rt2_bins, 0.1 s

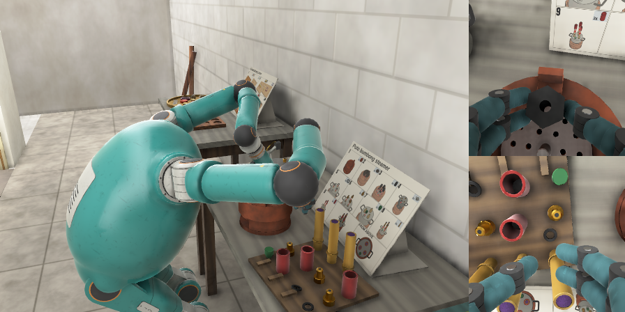R 417 -242 188, 0 2 -100, -1 100 2, 16, tips 0 -17 145, 12 16 147, -12 15 146. L 447 3 162, 57 13 -81, 8 -99 -10, 27, tips 0 22 146, 12 -22 147, -12 -22 146. Base. Camera -86 -1190 769, 28 89 -37, 95 -31 -2

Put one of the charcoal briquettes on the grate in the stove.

0 128 128 128 128 128 128 223 128 128 128 128 128 128 128 128 128 128 128 127 128 128 128 231 128 128 128 128 128 128 128 128 128 128 128 128
